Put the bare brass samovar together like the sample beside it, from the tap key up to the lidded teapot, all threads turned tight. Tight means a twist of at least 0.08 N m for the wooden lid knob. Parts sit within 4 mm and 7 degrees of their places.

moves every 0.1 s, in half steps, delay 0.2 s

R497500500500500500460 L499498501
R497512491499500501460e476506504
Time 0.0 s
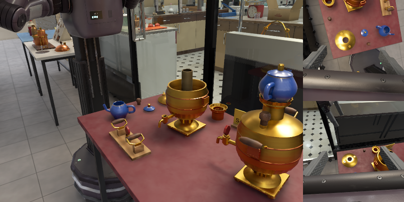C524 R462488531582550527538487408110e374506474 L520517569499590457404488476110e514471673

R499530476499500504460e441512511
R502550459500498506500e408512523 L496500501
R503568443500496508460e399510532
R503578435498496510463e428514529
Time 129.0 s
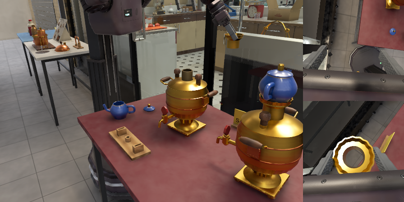C524 R591543521554582483470500405080e484471507 L550517619514590459418488444110e509472715

R496496500 B482496467
B474494452
B468492442
B465492437
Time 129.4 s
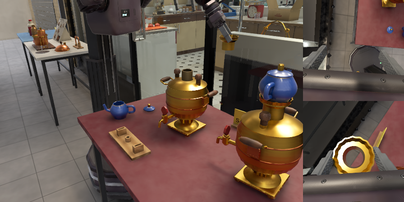C524 R580543513552583479463499407080e475471506 L547517613511590458414487450110e510472713

B465492436
B468493441
B474495452
B482496467
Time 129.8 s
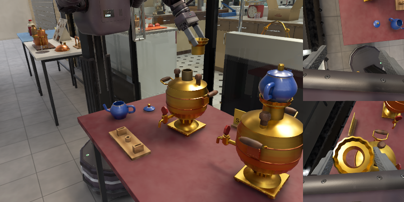C524 R543542493548582469446500416080e441471507 L529517599503590457406488467110e514472703

B491498483
hold
hold
hold
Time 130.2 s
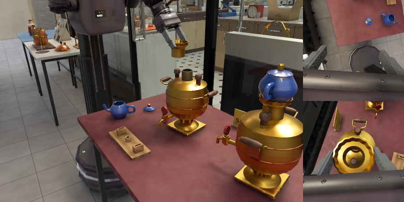C524 R526542488545582465439500421080e422471511 L522517594499590457404488476110e516472697

hold
hold
hold
hold
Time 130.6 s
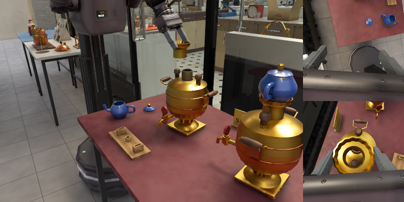C524 R527543488545582465439499421080e422471511 L523517594499590457404487475110e516472698

hold
hold
R499498499
R503502492500496500500
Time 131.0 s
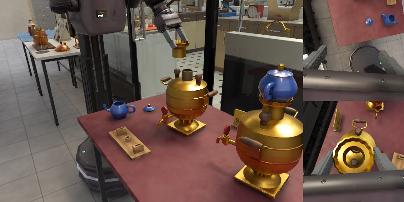C524 R527542488545582465439500421080e422471511 L522517594499590457404488476110e516472698

R513510482500490500500
R523522472499486499500
R527528468499484499500
R523526475500486497500
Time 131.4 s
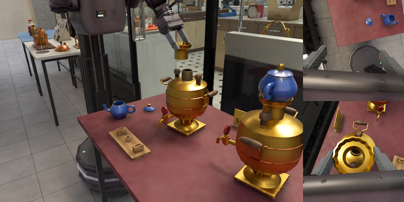C524 R530544485546582467443499418080e423472511 L522517594499590457404488476110e516472698

R513520485500490497500
R504512493
R499506499500498500500
R497500500500498500500
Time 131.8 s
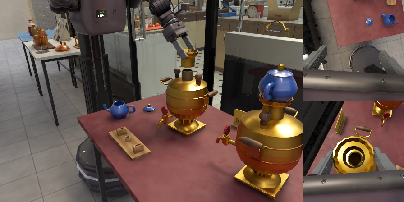C524 R535551479550582472451500413080e427478511 L523517593499590457404488476110e516472698

hold
R496498501
hold
R496498501
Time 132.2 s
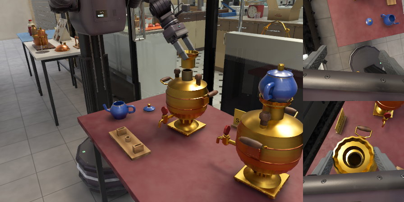C524 R535551479550582472452500412080e427479512 L522517594499590457404488476110e516472698

R493502501499500501500
R491508503500500503500
R493514504
R496516501
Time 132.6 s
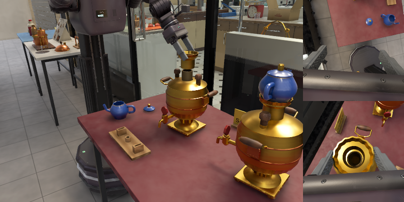C524 R534552480549582472452499412080e427479512 L522517594499590457404488476110e516472698

R496524501
R496528501
R496530501500500500500
R497528500
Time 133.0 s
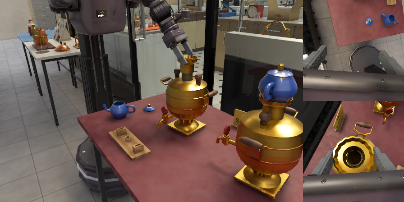C524 R534557480549583472452499412080e428481511 L522517594499590457404488476110e516472698

R496524501
R496516501
R497508500
R497504500
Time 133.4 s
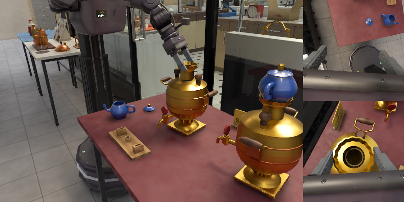C524 R534563480549583472452499412080e428484511 L522517594499590457404488476110e516472698

hold
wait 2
R494500500500500500521
R496498501
hold
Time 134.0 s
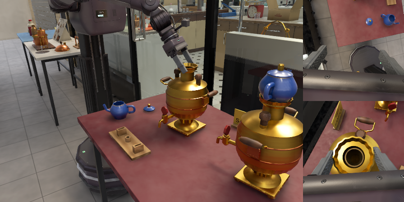C524 R534564480549583472452499412080e429485511 L522517594499590457404488476110e516472698

hold
hold
hold
hold
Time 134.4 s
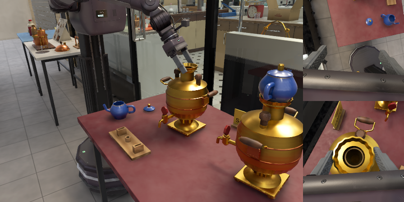C524 R534564480549583472452499412089e428485511 L522517594499590457404488476110e516472698

hold
hold
hold
R496496499
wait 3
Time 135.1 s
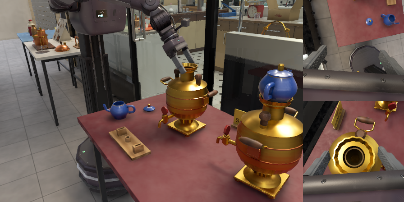C524 R534564480549583472452499412101e428485511 L522517594499590457404488476110e516472698

R489486505
R479470512
R463460519
R444460523
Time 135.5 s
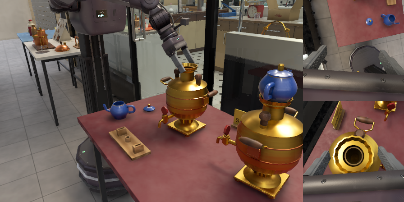C524 R533562480549583472452499412101e428484510 L523517594499590457404487476110e516472698

R422484526e438472473
R408510528501496501509
R405530531501492501500
R408538531501490501500
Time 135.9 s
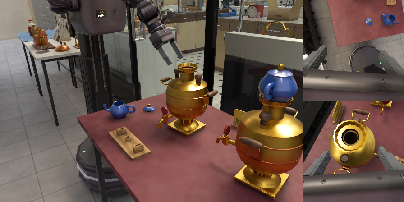C524 R522556485549582472452499412101e416477505 L522517594499590457404487476110e516472698

R408544531503488503500
R409546532503486503500
R412548532500486503500
R412548532500486503500e432514493
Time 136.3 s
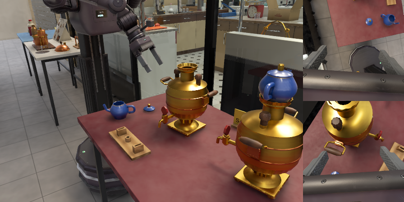C524 R499566492550584477459499409110e397478499 L522517594499590457404487476110e516472698

R413550531503486503500e432520496
R416552531503488503500e425540497
R417556533501488501500e424550502
R417558533501488501500e423554507
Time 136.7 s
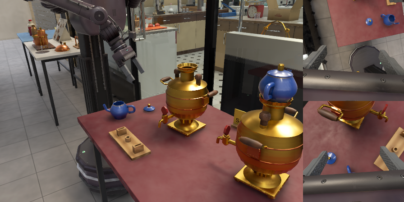C524 R480577500550585483469499405110e381482497 L522517594499590457404487476110e516472698

R419560534501486501500e422554514
R422564534500486503500e430550520
R426568533500488503500e439548523
R432568530501488501500e449540525
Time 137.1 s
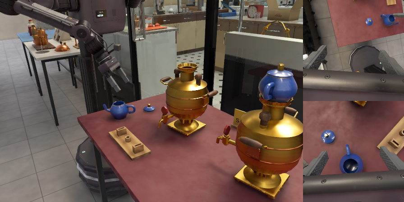C524 R462590507551586489479500402110e363494499 L522517594499590457404488476110e517472697

R447558523501490501500e467528518
R467544515501492501500e483518508
R484528510e496516504
R496516504e500516503
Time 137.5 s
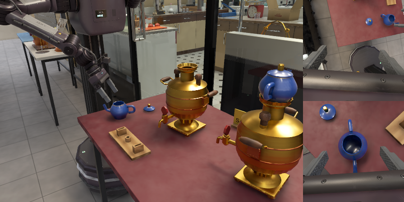C524 R449604513550586494487500401110e351502504 L522517594499590457404488476110e517472697

Re501510501
hold
R499498501
hold
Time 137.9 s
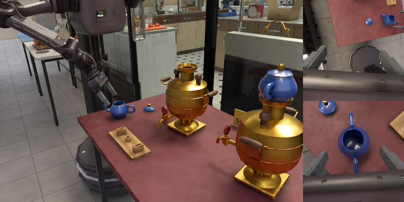C524 R448607513550586494488500401110e350505505 L522517594499590457404488476110e517472697

hold
hold
R501500501
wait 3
R503508500499498501500
R508516500497496500500
